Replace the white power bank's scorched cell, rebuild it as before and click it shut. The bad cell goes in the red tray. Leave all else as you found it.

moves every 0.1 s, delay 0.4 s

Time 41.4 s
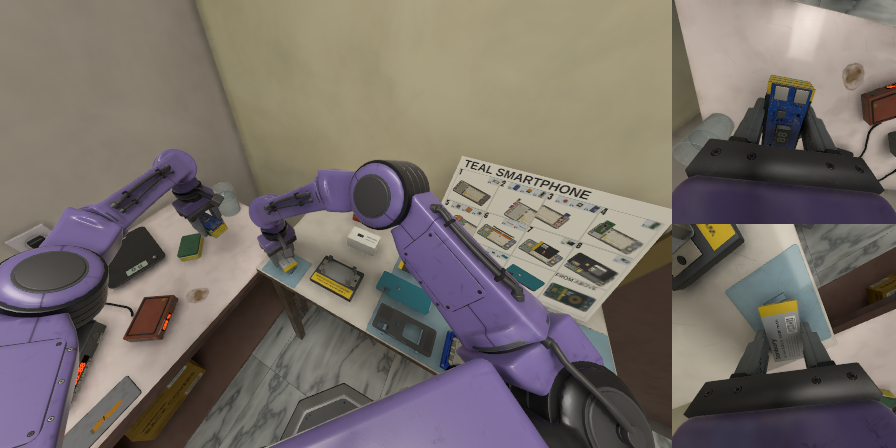C548 R457651349499600500427500432046e518551312 L402632364500600500451500413051e410566281 E482548

R534476490499493502500
R547486486498490503500
R556492484498488504500
R561496482498486504500e560476503
R562498482498486504500
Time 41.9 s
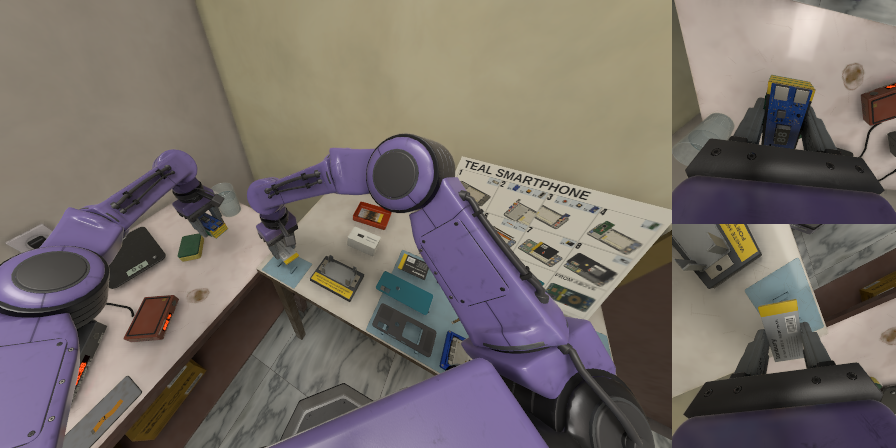C548 R461638348499600500429499430046e524542311 L402632364500600500451500413051e411566281 E482548

R561499482498487504500
R557501483498488504500
R547505485498490503500
R536509488498493502500
R524512492
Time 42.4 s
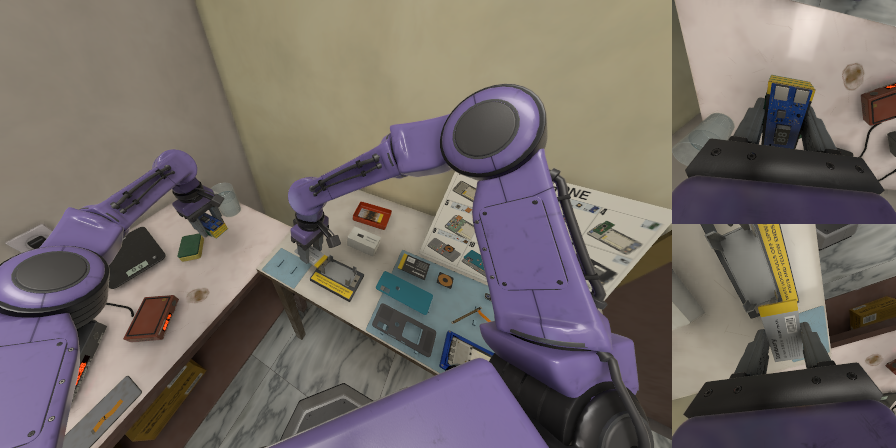C548 R483635342493600497442494419046e545531312 L402632364500600500451500413051e410566281 E482548

R515511496
R508508498
hold
hold
hold
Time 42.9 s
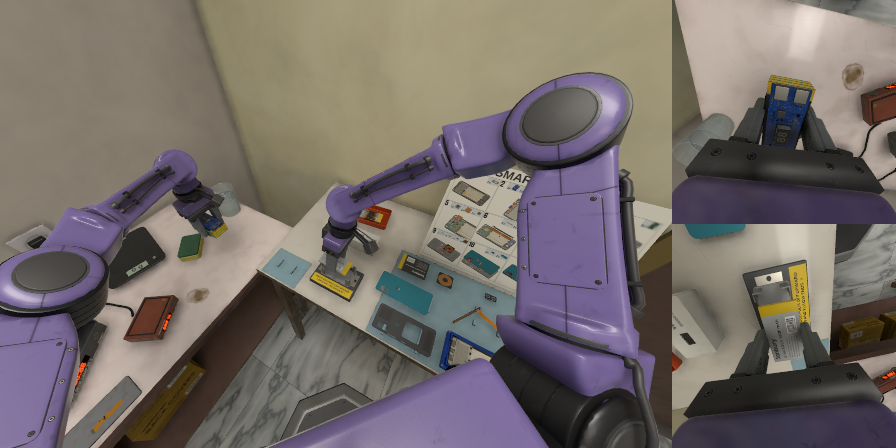C548 R500637337490599494451490413046e562528311 L402632364500600500451500413051e410566281 E482548

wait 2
R500502500
R500505499
R500507499
R500507499
R501506499
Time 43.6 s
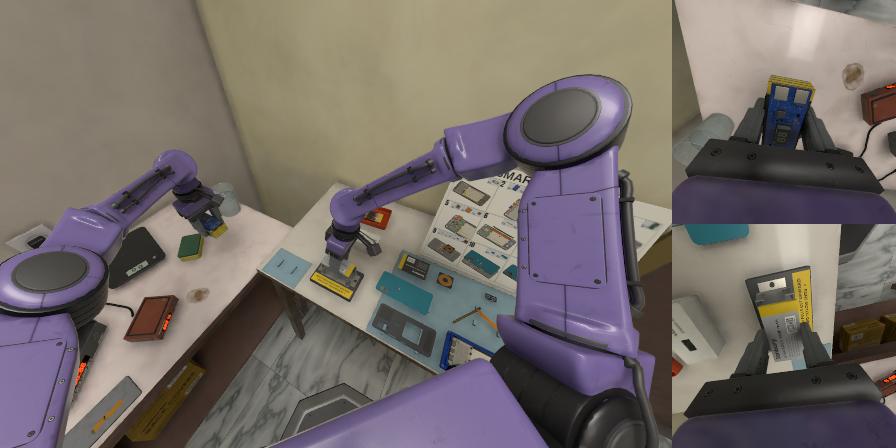C548 R501639337490599494451490413046e563529312 L402632364500600500451500413051e410566281 E482548

R503504499
R503502498500500498500
R502502499499500496500
R502502500498500495500
R502502501
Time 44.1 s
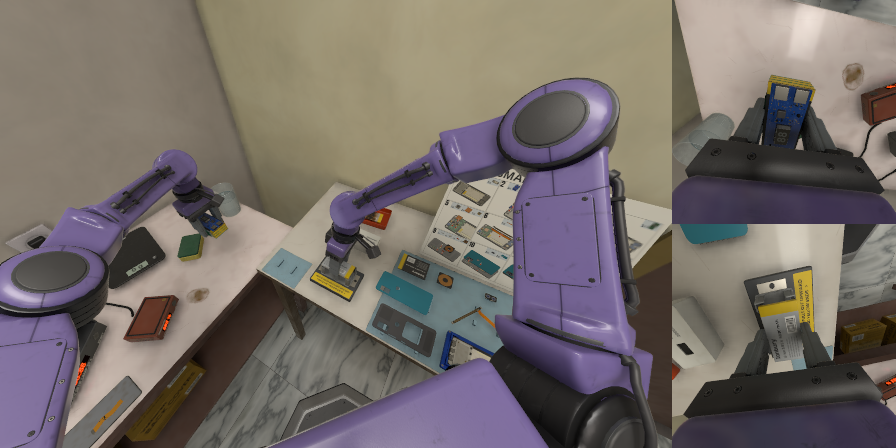C548 R501641337490599494452490413046e562530312 L402632364500600500451500413051e410566281 E482548

R503502502501500497500
R502502501506500496500
R501503500508500495500e481491492
R500504500507500495500
R500505499
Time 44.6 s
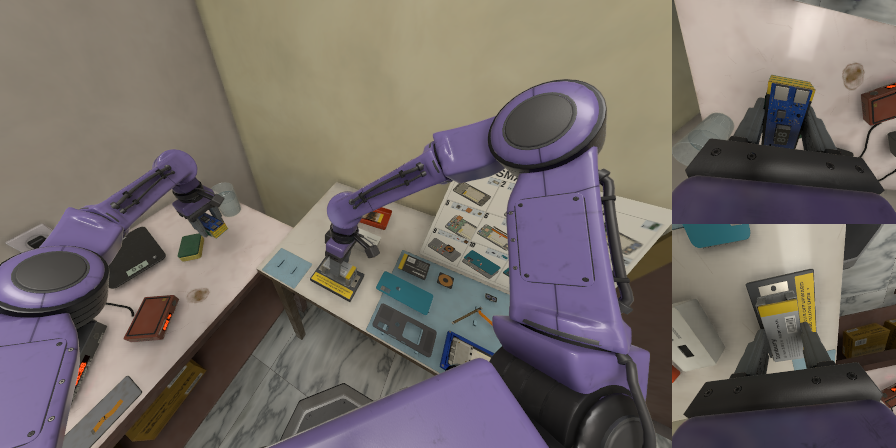C548 R502642337495600492451490413046e560530313 L402632364500600500451500413051e411566281 E482548

R500506499
R500507499
R500507499
R500508499
R500508500
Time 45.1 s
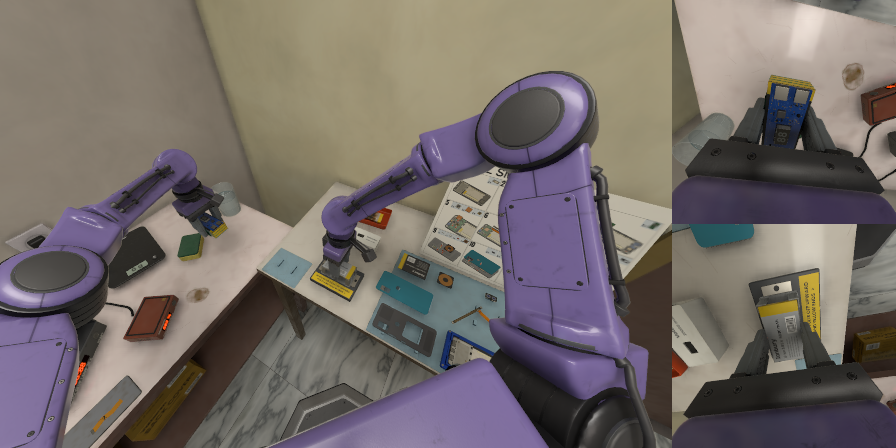C548 R502643337500600500451500413046e554528311 L402631364500600500451500413051e410566281 E482548

R501507500
R501507500
R500507500
R500508499
R500508499
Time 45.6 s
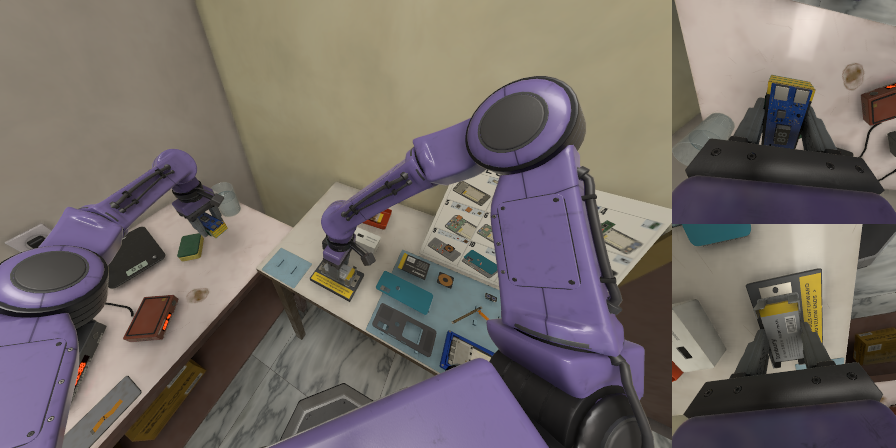C548 R502647337500600500451500413046e552529312 L402631364500600500451500413051e410566281 E482548

R500507500
hold
hold
hold
R501501499500500500513 L509500497
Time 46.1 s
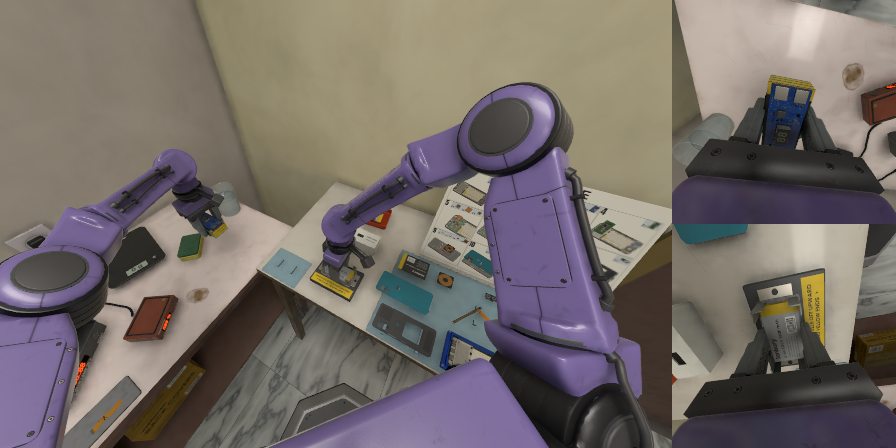C548 R502650337500600500451500413046e550530313 L402631364500600500451500413051e410566281 E482548

R501500499 L519500494
R501492500 L533500490e489483492
R500482500 L544500487e490483492
R500471500 L552501485
R502464501500500500519 L555501484
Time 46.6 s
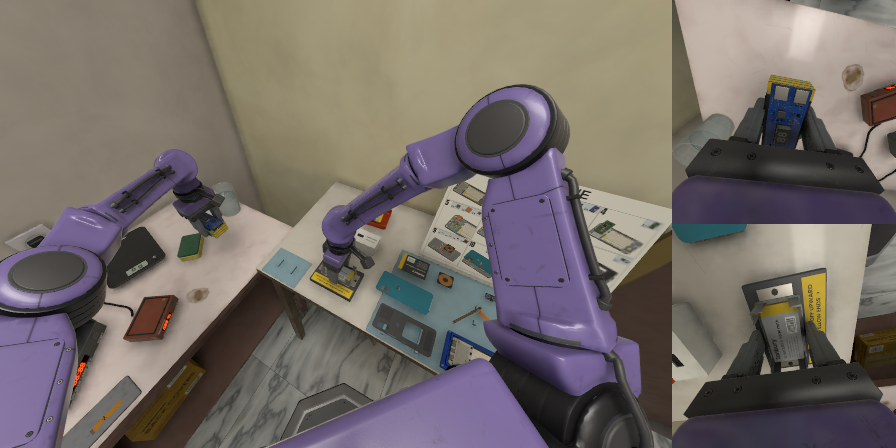C548 R502650337500600500451500413058e550531313 L403632364500600500451500413051e410566281 E482548

R510467513500499500500e525490492 L556501484
R520474526e530499499 L556501483
R530486541 L556501484
R536495550 L556502484
R539501554 L556502484e516490504
